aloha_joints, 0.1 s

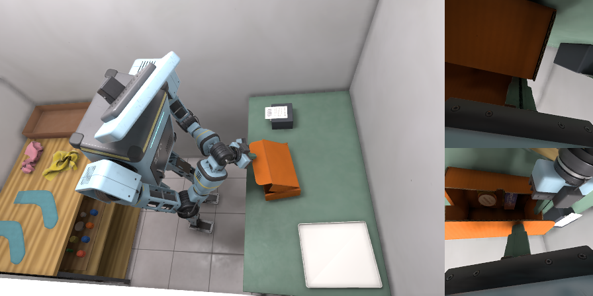R joints 46 -6 -35 110 15 -99 3, 479 45 190, 46 41 -79, -67 75 0, 0. L joints 17 6 -38 103 -72 -60 75, 501 143 101, 94 33 -9, -33 94 0, 3. Torso joints 482. Base. Camera 652 -474 1229, -26 45 -85, 96 20 -19
[0.302, 0.098, -0.664, 1.798, -1.263, -1.050, 1.303, 0.02, 0.796, -0.096, -0.609, 1.923, 0.262, -1.721, 0.058, 0.00, 0.482, 0.000, 0.000, 0.000]

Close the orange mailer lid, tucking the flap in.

[0.304, 0.094, -0.660, 1.801, -1.255, -1.054, 1.293, 0.04, 0.764, -0.079, -0.618, 1.892, 0.255, -1.660, 0.047, 0.00, 0.482, 0.000, 0.000, 0.000]
